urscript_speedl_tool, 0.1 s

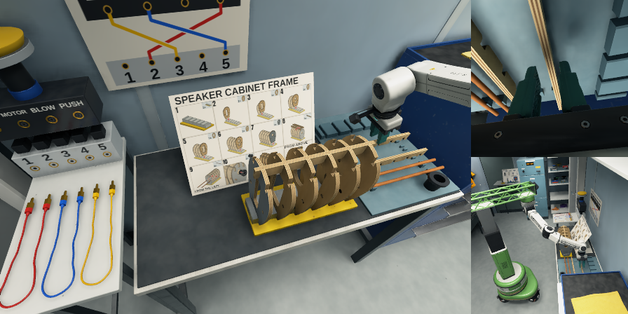R 488 559 560, 33 94 10, -27 -1 96, 26. Base. Head -44 50. Camera 623, 0 77 64, 100 0 0

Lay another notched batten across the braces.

speedl(in_tool([0.015, 0.003, 0.044, 0.00, 0.00, 0.00]), a=5)
rq_move(184)
set_base([0.000, 0.000, 0.00])
set_head([0.00, 0.00])
